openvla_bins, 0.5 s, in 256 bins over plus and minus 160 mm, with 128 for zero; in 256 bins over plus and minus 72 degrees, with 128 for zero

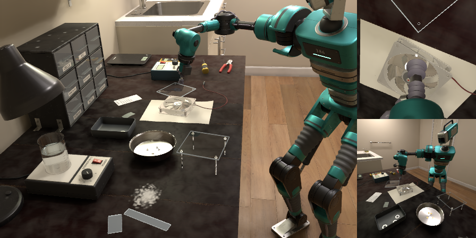R 10 -150 1399, -18 84 52, 92 -4 39, 40. Camera 625, -5 -87 -48

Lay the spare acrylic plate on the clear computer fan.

141 91 172 131 120 143 255
